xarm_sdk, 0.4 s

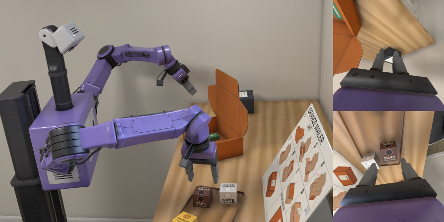R 513 -334 96, 8 23 -97, -94 33 0, 66. L 532 294 160, 52 15 -84, -27 96 0, 27. Base. Camera 440 -1428 742, -1 93 -36, 100 -2 -10
right.set_servo_cartesian([513.1, -334.3, 95.9, -180.0, 14.1, -109.2])
right.set_gripper_position(596)
left.set_servo_cartesian([531.5, 294.1, 159.7, 179.9, 33.1, -164.3])
left.set_gripper_position(240)
base.move(0.0, 0.0, 0.0)

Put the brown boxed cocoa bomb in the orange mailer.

right.set_servo_cartesian([507.1, -336.0, 40.3, -180.0, 14.1, -110.6])
right.set_gripper_position(533)
left.set_servo_cartesian([531.6, 294.2, 159.5, 179.9, 33.1, -164.3])
